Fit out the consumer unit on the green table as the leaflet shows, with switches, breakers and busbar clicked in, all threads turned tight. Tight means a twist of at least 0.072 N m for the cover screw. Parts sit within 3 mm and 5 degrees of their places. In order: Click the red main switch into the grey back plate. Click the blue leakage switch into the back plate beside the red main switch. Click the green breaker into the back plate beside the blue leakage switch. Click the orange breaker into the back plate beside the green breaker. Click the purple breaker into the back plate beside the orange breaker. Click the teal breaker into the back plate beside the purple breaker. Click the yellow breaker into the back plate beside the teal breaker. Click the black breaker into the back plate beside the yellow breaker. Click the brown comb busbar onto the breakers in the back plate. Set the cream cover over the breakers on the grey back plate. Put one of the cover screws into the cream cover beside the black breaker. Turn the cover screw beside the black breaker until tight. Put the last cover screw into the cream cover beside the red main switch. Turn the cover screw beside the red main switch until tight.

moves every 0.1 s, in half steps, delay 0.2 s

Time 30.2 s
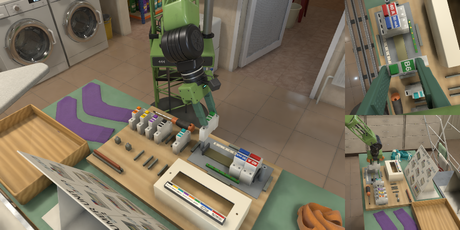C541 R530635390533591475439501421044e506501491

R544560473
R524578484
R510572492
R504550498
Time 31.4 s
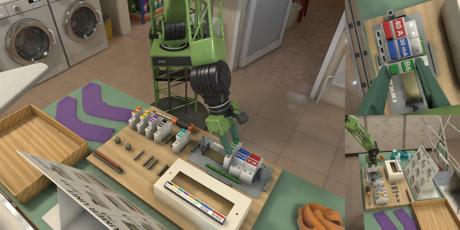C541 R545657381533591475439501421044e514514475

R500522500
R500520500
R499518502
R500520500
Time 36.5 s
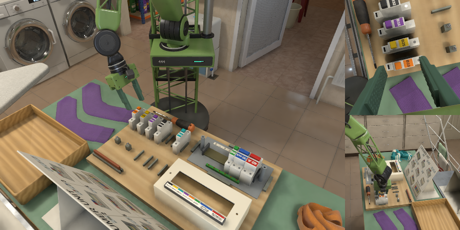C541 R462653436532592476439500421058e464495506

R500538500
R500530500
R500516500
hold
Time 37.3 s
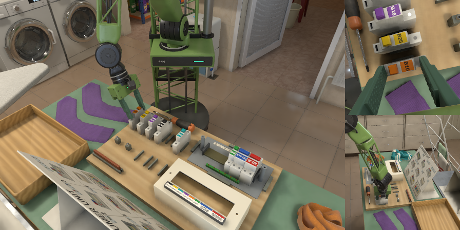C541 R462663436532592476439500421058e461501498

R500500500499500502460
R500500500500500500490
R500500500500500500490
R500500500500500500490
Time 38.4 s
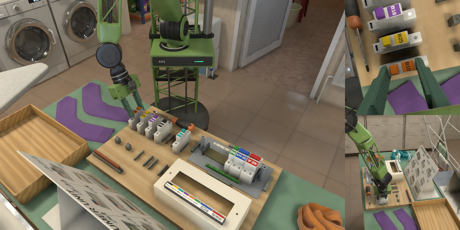C541 R462662436531592476439500421044e462499500

R501404498
R507408497
R515424490
R536456475
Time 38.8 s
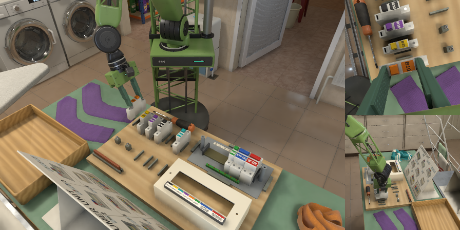C541 R462643435531592476439500421044e468489514

R560478462
R578494449
R585498444
R589500441
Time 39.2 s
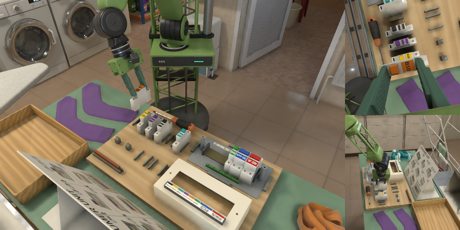C541 R472635429531592476439500421044e476488514

R589500441
R588500443
R588500443
R589500441
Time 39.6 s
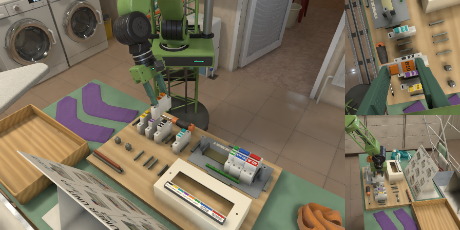C541 R492635416531592476439500421044e486491506

R589498441
R589498441
R588498443
R588500443
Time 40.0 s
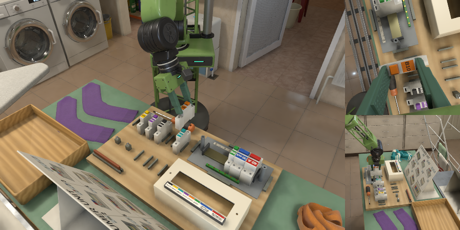C541 R512635403531592476439500421044e497495499

R586504442
R578516449
R565532458
R544560470
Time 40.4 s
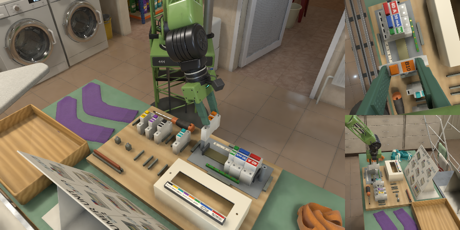C541 R531635390531592476439500421044e507501490

R525578482
R511572493
R505550499
R501524498
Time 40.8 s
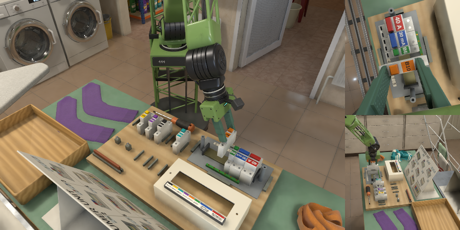C541 R540647385531592476439500421044e511508482

R500506500
hold
hold
R504512498
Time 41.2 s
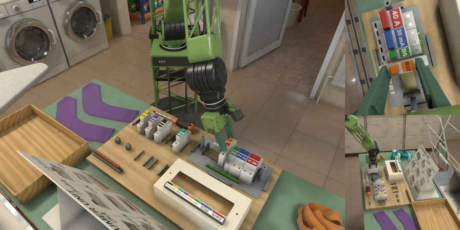C541 R540654384531592476439500421044e512512478

R508522498
R507526497
R503524499
R500522500
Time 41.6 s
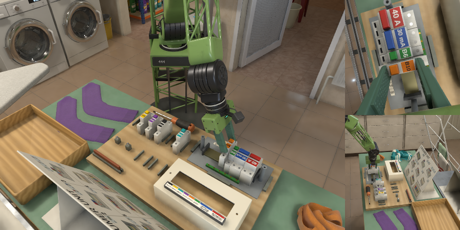C541 R541657384531592476439500421044e513513477

R500520500501502498500
R499516502
R500522500502500501500
R500522500
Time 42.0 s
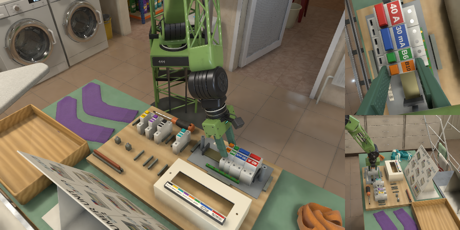C541 R542661384532592476438500421044e513515474

R500520500
R500510500
R502500501
R500496500
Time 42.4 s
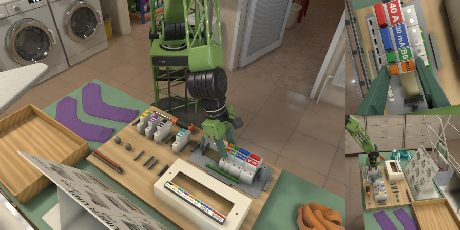C541 R542661384531592476438500421044e513515474

hold
hold
R500500500500500500500
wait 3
R500500500500500500514
hold
hold
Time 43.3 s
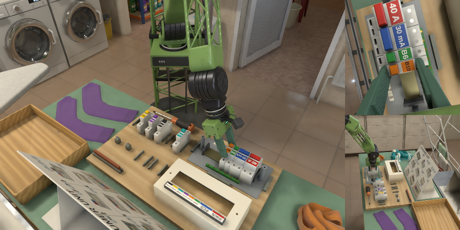C541 R542661384531592476438500421044e513515474

hold
hold
hold
R496476502
R492450505
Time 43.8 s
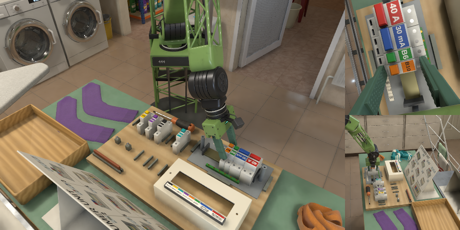C541 R542661384531592476438500421058e513515474

R483440513
R469452521
R448472532
R430490542
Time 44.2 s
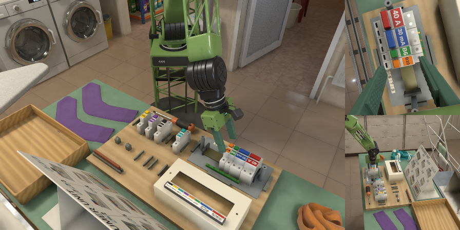C541 R539651386531592476438500421058e510508482

R420500548
R418502551
R417504553501500498500
R415504552
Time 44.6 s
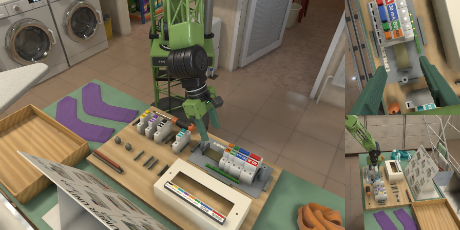C541 R523649395531592475438500421058e500503488

R415504552500500500500
R418504551
R418504551
R418504551500500500500
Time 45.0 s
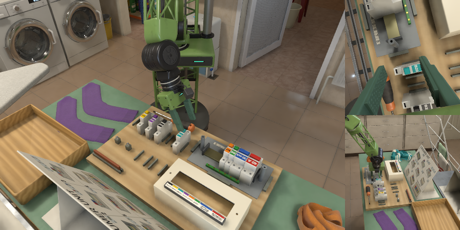C541 R507650405532592475438500421058e492500492

R419506549
R424504548
R441502537500498500500
R460502525
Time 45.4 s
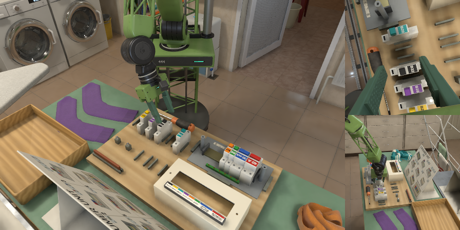C541 R486651418532591475438500421058e478497498

R481502512
hold
R500500500
hold
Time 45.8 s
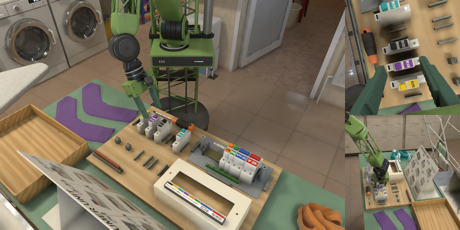C541 R479651423532591475439500421058e475496500

R500504500
R500516500
R498530499
R498540499
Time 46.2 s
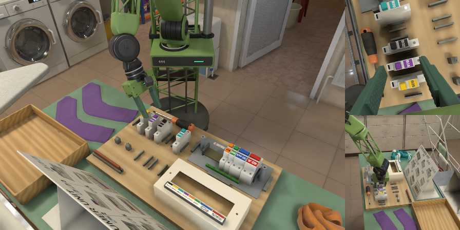C541 R479652423532591475439500421058e474497499

R500540500
R500536500502502501500
R500528500
R500516500
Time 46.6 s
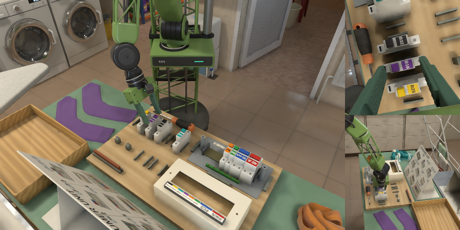C541 R479659423532591475439500421058e473501494

hold
R500500500
R501500498500500500460
R501500498500500500460
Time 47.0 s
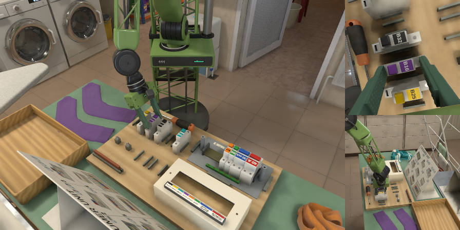C541 R479663423532592475438500421058e472503491

R500498500500500500460
R500500500500500500460
R500500500500500500490
R500500500500500500490
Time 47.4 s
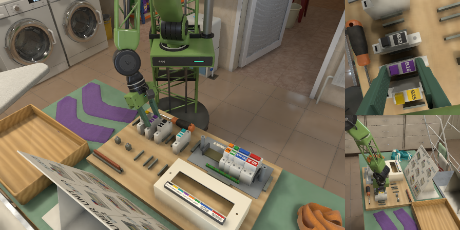C541 R479663422532592476438500421044e473503491

R500500500500500500490
hold
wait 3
R500474500
R500444500
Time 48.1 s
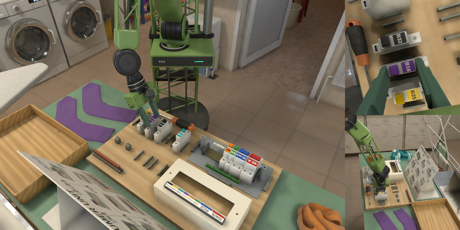C541 R479663422531592475438500421044e473503491

R499418502
R500406500
R505408499
R514424492
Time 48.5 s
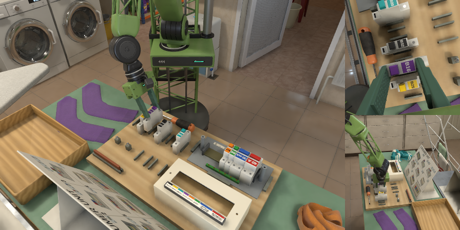C541 R479647422531592475438500421044e476494503

R535454477
R558476462
R577492453
R586498449
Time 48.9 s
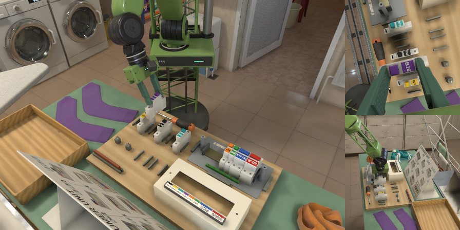C541 R486635418531592476438500421044e482490508

R590500447
R590500444
R589500446
R589500446
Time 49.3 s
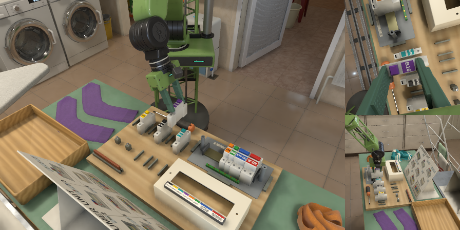C541 R506635406531592476438500421044e492494501

R589498446
R589502446
R578516451
R563534461498500499500
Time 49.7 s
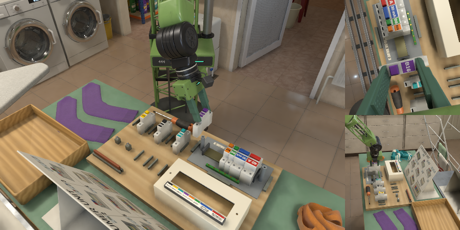C541 R526635394531592476438500421044e503498494

R542560474
R525578485
R512570491
R505550496
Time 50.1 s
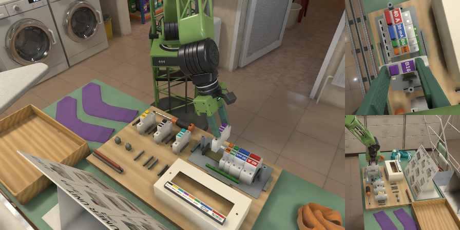C541 R536648387532592476438500421044e509507483

R500524500
hold
hold
hold
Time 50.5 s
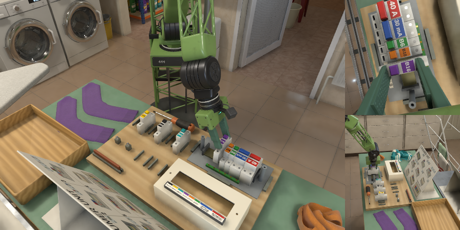C541 R537655387532592475438500421044e510510479

R504512498502498501500
R508522498
R507526497502500501500
R503524499
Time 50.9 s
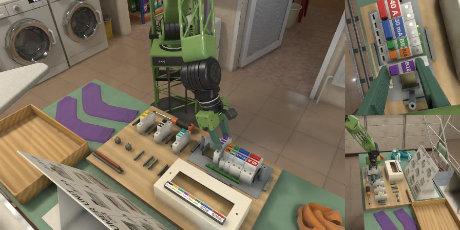C541 R538657387531592476439500421044e510512478

R500524500
R500520500
R499516502
R499520502
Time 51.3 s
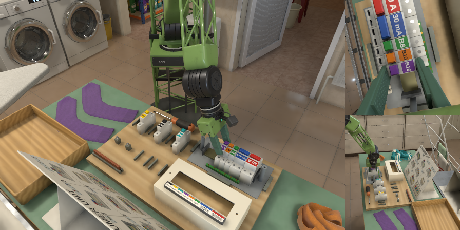C541 R538661386531592476439501421044e511514475

R499522502
R500520500
R500510500
R500498500
R499496502
hold
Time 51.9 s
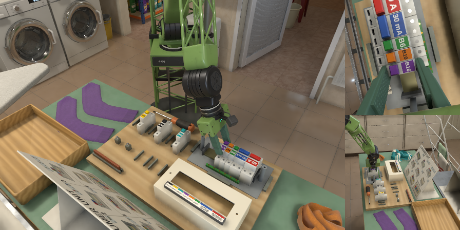C541 R538661386531592476439500421044e511514475

hold
R500500500500500500500
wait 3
R500500500500500500514
hold
hold
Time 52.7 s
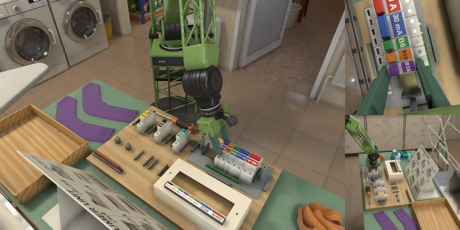C541 R538661386531592476439500421046e511514475

hold
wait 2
R496476502502500501500
R492452505
R484444511
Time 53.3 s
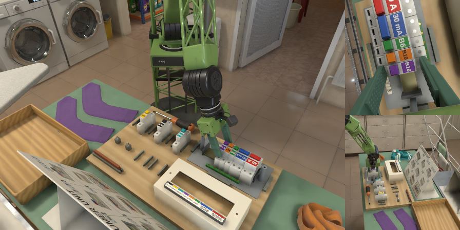C541 R538661386531592476439500421058e511513476

R470454515
R448470525
R433490534499500497500
R422502537
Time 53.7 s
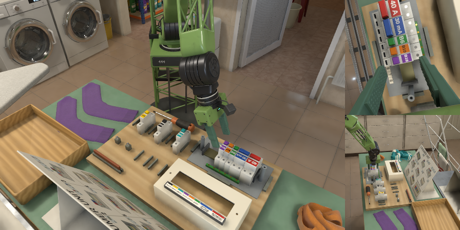C541 R533650389531592476439500421058e506506484

R418506539498500499500
R420506540498500499500
R425506536
R441504528
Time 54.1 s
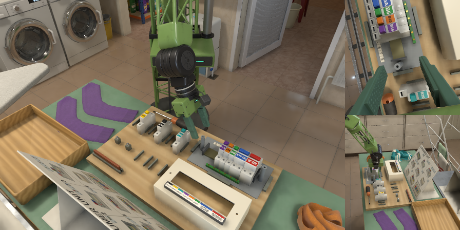C541 R515650398532591475439500421058e495503488

R463504520500500500500
R482502510
R493502503
hold
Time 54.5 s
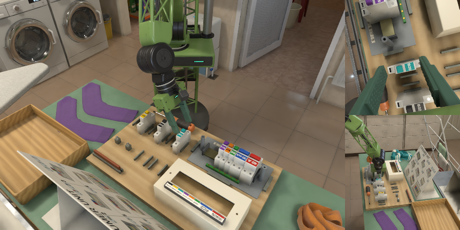C541 R505651403533591475439500421058e490502490

hold
R500516500
R500532500
R501540498501498498500
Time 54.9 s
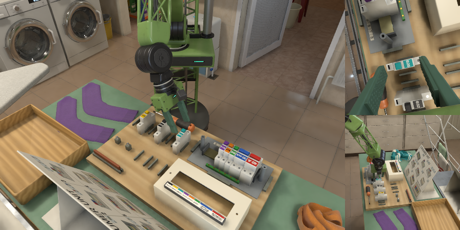C541 R504652404533591474439500421058e490502489

R500538500
R498536499
R500530500
R500514500
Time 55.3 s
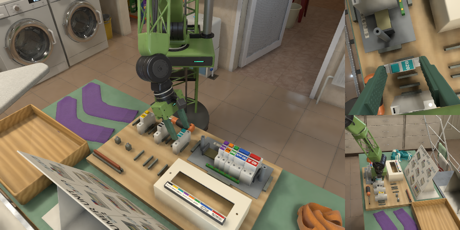C541 R504660403533591475440501420058e489506484

R500504500
R500500500
R500500500500500500460
R500498500498500499460
R500500500500500500460
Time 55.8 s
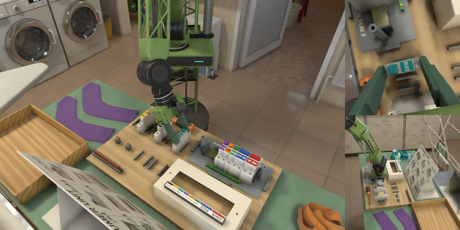C541 R504663403533591475439501420058e489508482

R500500500500500500460
R500500500500500500490
R500500500500500500490
R500500500500500500490
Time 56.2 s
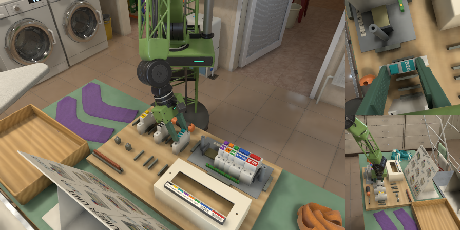C541 R504663403534591475439500420044e489508482

hold
hold
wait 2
R500474500
R500446500
